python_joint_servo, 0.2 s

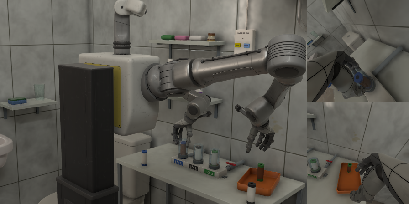R joints 79 104 -105 130 -135 22 -93, 454 -343 997, 7 38 -92, 99 -11 3, 58, tips 13 14 134, 25 88 135, 6 88 135, -11 88 132. L joints 80 30 -93 87 -110 101 -24, 554 113 891, 0 0 -100, -17 -99 0, 45, tips 14 -21 134, 25 -82 136, 6 -82 135, -11 -76 131. Torso joints 787. Base. Camera -857 -1099 1458, 69 70 -19, 71 -70 1
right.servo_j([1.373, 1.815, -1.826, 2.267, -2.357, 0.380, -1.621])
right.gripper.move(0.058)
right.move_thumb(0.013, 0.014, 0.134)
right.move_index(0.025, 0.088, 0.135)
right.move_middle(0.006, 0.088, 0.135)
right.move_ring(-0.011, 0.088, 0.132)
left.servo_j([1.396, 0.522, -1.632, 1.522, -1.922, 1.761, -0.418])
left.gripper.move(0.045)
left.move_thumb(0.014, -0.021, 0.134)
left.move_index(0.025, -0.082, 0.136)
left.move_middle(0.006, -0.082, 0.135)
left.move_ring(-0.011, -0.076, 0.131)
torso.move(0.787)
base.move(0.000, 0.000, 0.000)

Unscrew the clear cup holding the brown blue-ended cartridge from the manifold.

right.servo_j([1.373, 1.814, -1.826, 2.265, -2.357, 0.380, -1.620])
left.servo_j([1.395, 0.521, -1.632, 1.515, -1.924, 1.759, -0.420])
left.gripper.move(0.046)
left.move_thumb(0.014, -0.020, 0.134)
left.move_index(0.025, -0.082, 0.135)
left.move_middle(0.006, -0.083, 0.135)
left.move_ring(-0.011, -0.077, 0.131)
